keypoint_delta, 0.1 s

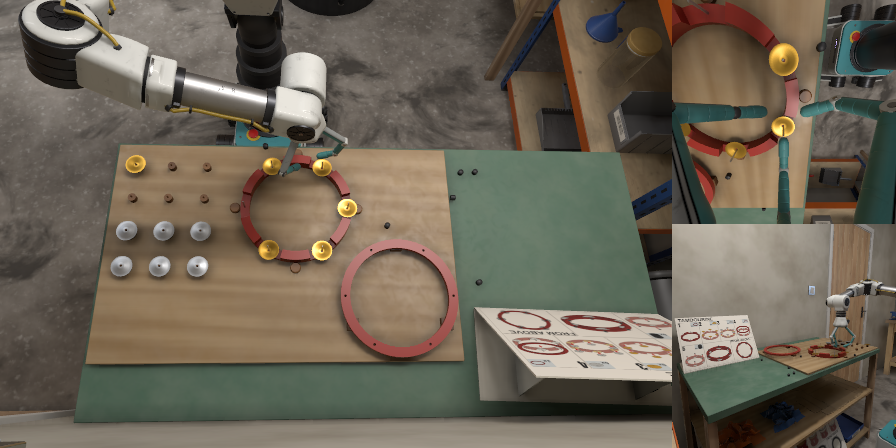R -16 962 491, 0 100 0, 49 0 87, 50, tips 0 -31 170, 27 15 170, -28 15 170. Base. Camera 1020, 5 94 33, 100 -6 0

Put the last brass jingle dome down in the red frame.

R430498498498500496502500504t500501500i500500500m500500499 B500500500
